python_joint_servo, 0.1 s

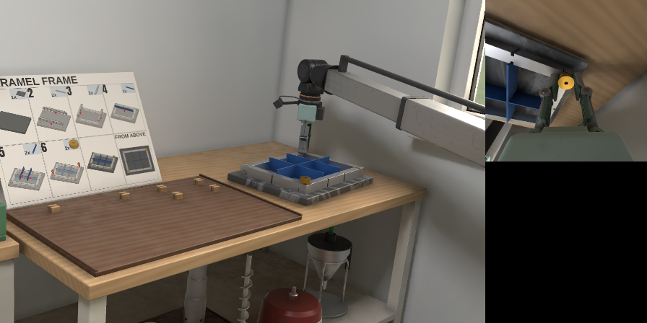R joints 16 95 291 291 0 -94 134, 1054 -280 63, 1 -1 -100, 51 -86 1, 26. Torso joints 578. Base. Camera -150 1242 521, 67 -70 -26, -70 -70 9
arm.servo_j([0.271, 1.650, 0.291, 0.291, -0.006, -1.637, 2.333])
arm.gripper.move(0.026)
torso.move(0.578)
base.move(0.000, 0.000, 0.000)

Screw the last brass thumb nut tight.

arm.servo_j([0.271, 1.651, 0.291, 0.291, -0.007, -1.635, 2.333])
arm.gripper.move(0.000)
